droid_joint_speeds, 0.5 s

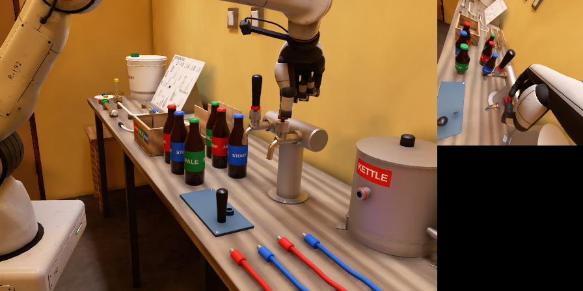R joints -4 26 72 11 88 -105, 665 181 244, -2 0 -100, 23 97 -1, 7, tips 24 44 155, 26 83 156, 9 61 95, -14 58 85, -30 57 77. Torso joints 412. Base. Camera 449 -704 467, 7 95 -31, 100 -6 1

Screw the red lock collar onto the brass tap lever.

[-0.16, -0.43, 0.58, -0.15, -1.08, 1.76, 1.00, 0.000, 0.000, 0.000, 0.000, 0.000, 0.000, 0.000, 0.002, -0.001, 0.000, 0.000, 0.000, -0.001, 0.002, -0.002, 0.000, 0.000, 0.000, 0.000]
